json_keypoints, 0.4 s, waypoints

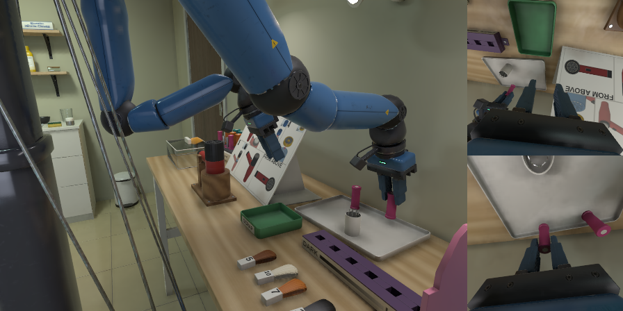R 672 -113 79, 28 2 -96, -9 100 0, 24. L 444 78 173, 40 -13 -91, 12 99 -9, 37. Base. Camera 59 -587 377, 36 90 -26, 93 -38 -3
{"right": {"points": [638.9, -115.2, 194.3, 674.0, -134.6, 79.1, 670.1, -90.8, 78.9]}, "left": {"points": [396.6, 93.7, 281.7, 447.9, 105.9, 170.3, 440.8, 49.5, 175.5]}, "base": [0.0, 0.0, 0.000]}

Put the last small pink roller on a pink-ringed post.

{"right": {"points": [580.4, -142.4, 252.3, 615.0, -161.0, 137.2, 613.1, -121.1, 137.1]}, "left": {"points": [414.7, 55.3, 283.3, 464.4, 68.9, 171.2, 456.8, 12.5, 175.5]}, "base": [-0.1, 0.0, 0.000]}
